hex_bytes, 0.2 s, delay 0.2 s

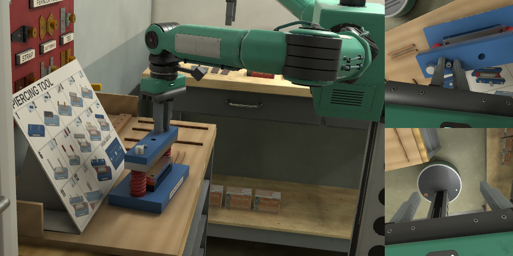R 139 225 1873, 0 100 0, 16 1 99, 110. L -45 411 1264, 1 100 1, -62 1 -79, 15. Base. Camera 566, 2 31 95, 100 -6 0

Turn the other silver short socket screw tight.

8008008008008008000007FF7FF80580A7FD324DD7800800800
